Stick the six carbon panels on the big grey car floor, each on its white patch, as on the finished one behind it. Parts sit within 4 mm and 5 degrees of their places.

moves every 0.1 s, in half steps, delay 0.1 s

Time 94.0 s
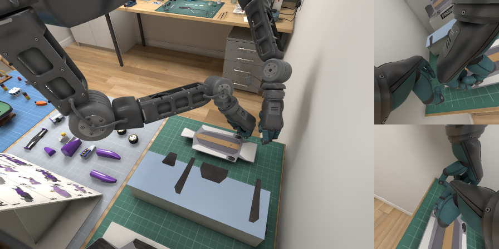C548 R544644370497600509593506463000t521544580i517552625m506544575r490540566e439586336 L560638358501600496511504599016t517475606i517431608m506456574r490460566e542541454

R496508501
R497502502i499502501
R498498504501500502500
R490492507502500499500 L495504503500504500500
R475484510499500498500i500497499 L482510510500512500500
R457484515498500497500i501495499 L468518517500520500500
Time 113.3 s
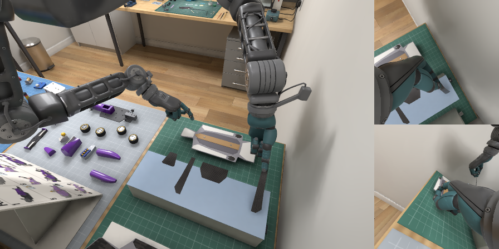C548 R485643387518598493592481466000t533578595i529610621m506540564r490538558e392583332 L545611318485555418469419451000t515457624i517447625m507455563r490458556e538543434

L494486569501548502500e525482568
L488502574504560502500
L486508575504564502500
L485512573502564503500
L483518575502564503500
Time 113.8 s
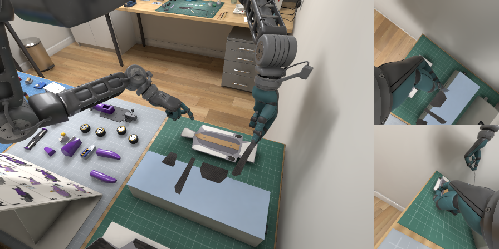C548 R485643387518598493592481466000t533578595i529610621m506540564r490538558e392583332 L542609336452557433451419467000t515457624i517447625m507455563r490458556e542540447

L483522575504564502500
L484526572504564502500
L483532570504564502500e500498514
L481532571504564502500
L483532570504562502500
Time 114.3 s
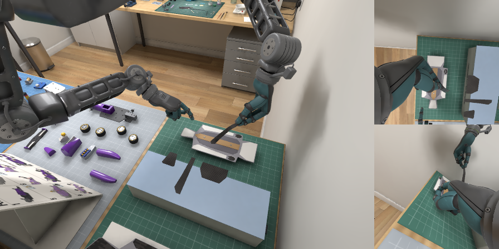C548 R485643387518598493592481466000t533578595i529610621m506540564r490538558e392583332 L536615357422557472442419497000t515457624i517447625m507455563r490458556e542540456

L487540560502554503500
L493546543501542502500
L500552522502526499500
L509552506499512496500
L513542498498504494500
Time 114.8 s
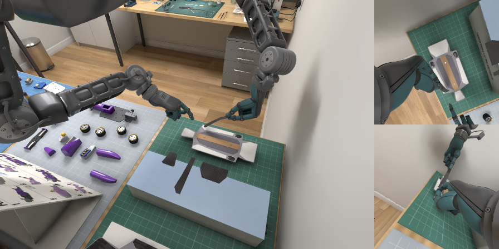C548 R485643387518598493592481466000t533578595i529610621m506540564r490538558e392583333 L533626372418556508446418520000t515457624i517447625m507455563r490458556e540543455

L512528497
L507512495
L502504499499500498500
hold
hold
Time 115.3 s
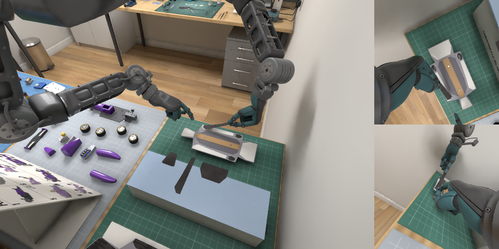C548 R485643387518598493592481466000t533578595i529610621m506540564r490538558e392583333 L536633371419558509444420521000t515457624i517447625m507455563r490458556e539546452

hold
L497500499506496498500
L496504501511492498500
L497510499507494495500e503494491
L502516499500498493500
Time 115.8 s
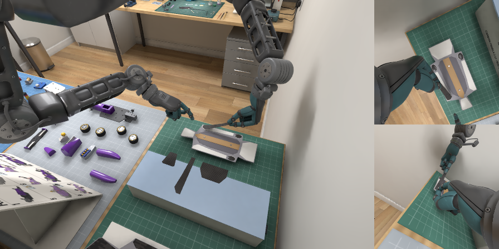C548 R485643387518598493592481466000t533578595i529610621m506540564r490538558e392583333 L535633371420559509443420517000t515457624i517447625m507455563r490458556e539546452

R500500500 L506518498496498491500
L505522497496500491500
L506524498496500491500
L503522498496500491500
L503516501i501508497r499499500
